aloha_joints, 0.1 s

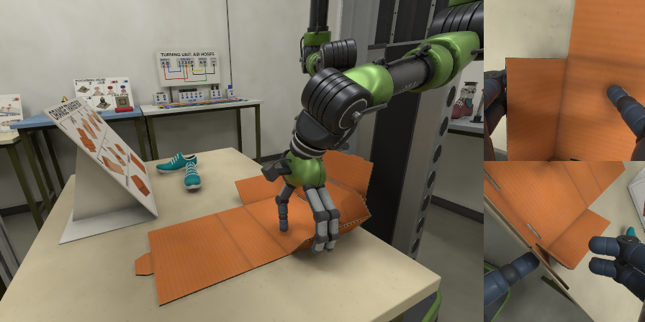R joints -46 -15 109 6 -77 79, 378 -4 906, 64 -13 -76, 56 -60 57, 45, tips 0 -32 129, 12 30 130, -12 30 131. L joints -10 12 68 28 -73 80, 549 121 812, 20 20 -96, -15 -96 -23, 88, tips 0 54 146, 12 -51 147, -12 -52 147. Torso joints 758. Base. Camera 843 359 1086, -55 -77 -34, -80 59 -5
[-0.178, 0.201, 1.193, 0.483, -1.278, 1.398, 0.70, 0.000, 0.054, 0.146, 0.012, -0.051, 0.147, -0.012, -0.052, 0.147, -0.805, -0.266, 1.911, 0.106, -1.347, 1.380, 0.36, 0.000, -0.032, 0.129, 0.012, 0.030, 0.130, -0.012, 0.030, 0.131, 0.758, 0.000, 0.000, 0.000]

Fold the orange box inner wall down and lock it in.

[-0.191, 0.206, 1.164, 0.458, -1.254, 1.409, 0.76, 0.000, 0.062, 0.145, 0.012, -0.051, 0.147, -0.012, -0.051, 0.147, -0.729, -0.254, 1.908, 0.131, -1.294, 1.369, 0.35, 0.000, -0.031, 0.129, 0.012, 0.030, 0.130, -0.012, 0.031, 0.131, 0.757, 0.000, 0.000, 0.000]
